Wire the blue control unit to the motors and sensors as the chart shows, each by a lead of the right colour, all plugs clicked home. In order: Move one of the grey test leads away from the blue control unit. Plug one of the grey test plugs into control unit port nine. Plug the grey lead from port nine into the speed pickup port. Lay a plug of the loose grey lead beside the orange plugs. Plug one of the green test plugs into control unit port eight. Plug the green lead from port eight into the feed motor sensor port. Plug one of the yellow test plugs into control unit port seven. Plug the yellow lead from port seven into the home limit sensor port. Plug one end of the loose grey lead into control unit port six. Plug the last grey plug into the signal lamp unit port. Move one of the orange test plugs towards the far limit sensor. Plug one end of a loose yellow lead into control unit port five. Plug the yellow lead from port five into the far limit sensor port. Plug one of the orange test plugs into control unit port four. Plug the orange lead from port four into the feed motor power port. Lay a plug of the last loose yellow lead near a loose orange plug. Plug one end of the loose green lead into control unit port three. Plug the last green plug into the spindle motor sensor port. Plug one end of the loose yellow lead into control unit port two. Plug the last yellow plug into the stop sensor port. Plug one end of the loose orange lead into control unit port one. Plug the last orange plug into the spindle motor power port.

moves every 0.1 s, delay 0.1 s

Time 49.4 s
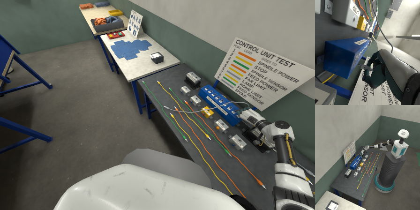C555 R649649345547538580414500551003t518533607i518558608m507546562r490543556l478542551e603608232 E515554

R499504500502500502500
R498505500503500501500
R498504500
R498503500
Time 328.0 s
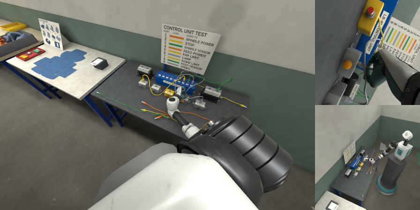C556 R563662393591529528470500596000t517538606i519554606m507545562r490543556l478541551e554626285 E467555

Rt503515490i503487492m500499503r500500502l500500501
Rt501501499i500502499m500499506r500498506l500499503
Rt500490501i498512501m500498508r500497506l501498507
Rt500489502i498514502m500499506r500499507l500499504
Rt500488502i498512501
Rt500495500i499504501m499501504r500500502l500500502
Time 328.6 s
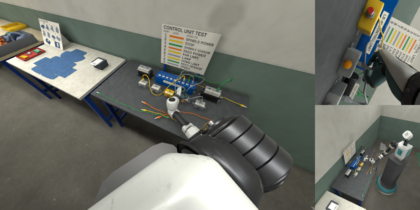C556 R563662393591529528471500596011t517529607i517566608m507543571r490540564l478540557e554626285 E467555

Rt500499499i500499500r500500501
R498498499t499493499i499506500r500500501
R494497497t498485507i498517510m500500501
R488495494t497483512i498517512l501500501
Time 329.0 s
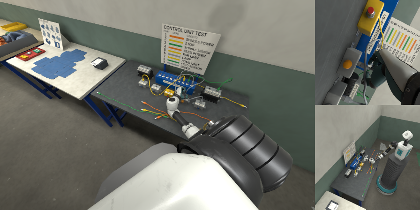C556 R562662393591529528470500596021t517522607i517572609m506544574r490540566l478540559e553626284 E467555

R481491492i499511509
R476488490t498494506
R472487486t499496503
R469486482t500497501
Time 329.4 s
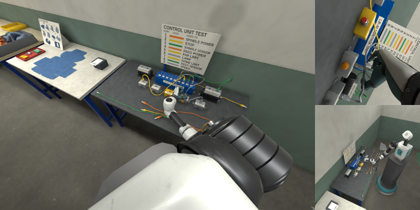C556 R554658389591529528470500596043t513507619i515587620m506544574r490540566l479540560e548628281 E467555

R467486477t501500500
R467486476499500500500
R468488477499500502500t501501499
R470490481498500505500
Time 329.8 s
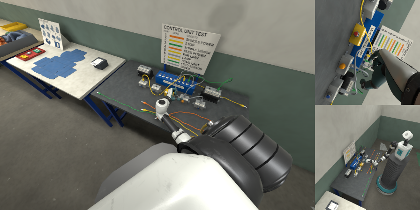C556 R542654382591530528470500595044t514506620i515587620m506544574r490540566l479540560e542630275 E467555

R476495486496499509500
R480499492495499514500
R483501494494499517500
R484501495493499517500
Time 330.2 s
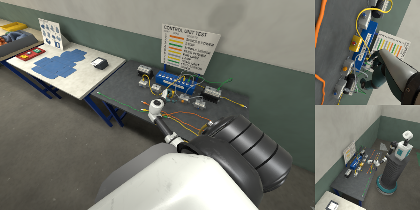C556 R532652376586543528469501595043t515507619i515587620m506544574r490540566l479540560e535631270 E467555

R484502495493499517500
R484502496494500517500
R484502496494500518500
R484502496493499518500
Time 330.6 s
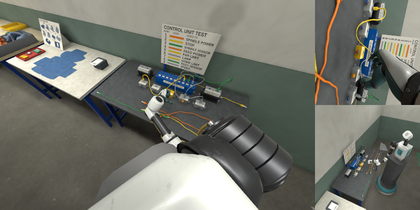C556 R524655374570568523468502595043t515507619i515587620m506544574r490540566l479540560e532631270 E467555

R485502495493499517500
R485502495493499517500
R485503496494499517500
R485503496494499518500
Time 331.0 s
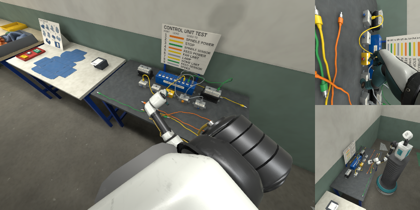C556 R517657372550585516465502594043t515507619i515587620m506544574r490540566l479540560e533631271 E467555

R485503496493499518500
R485503496493499517500
R485503496493499517500
R486503495494499518500
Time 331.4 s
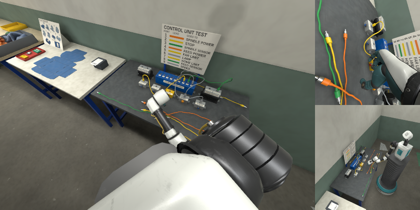C556 R509659370526596508464502593043t515507619i515587620m506544574r490540566l479540560e538631274 E467555

R486503495494499518500
R486504496493499517500
R485504496493499517500
R485504496494499517500t500503497i500495492
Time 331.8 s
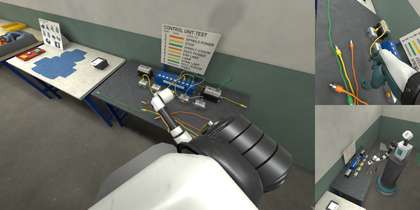C556 R502662368501600499462501592043t515507619i515587620m506544574r490540566l479540560e545630276 E467555

R487503496495500515500t501512487i501488487
R491502497496500512500i502489489
R494501498497500507500t502509492i502490495
Rt501507498
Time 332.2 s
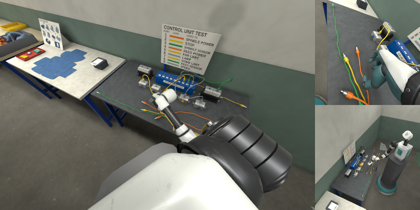C556 R497663367481598492461500592026t516518607i516574608m506544574r490540566l479540560e550629277 E467555

Rt501510500i500495500
Ri501495500
Rt500501500i500499500
Rt500502498i501491497m500500498r500500498l500500499 B497501500
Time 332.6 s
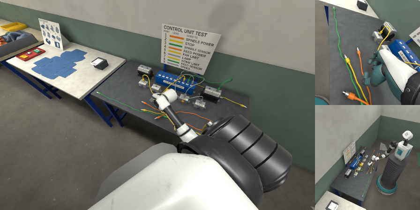C556 R497663367481598492461500592013t517528607i517567608m506544574r490540566l479540560e550629277 E467555

Rt500500499i500498500m501500500r500499500l500499500 B485503500
Ri500498499m500500501r500499500 B470507499
Rt501509497i501492497m500500499r500500498l500500499 B459510499
Rt501501501i500501501m499500500r500501500l500500501 B458510499
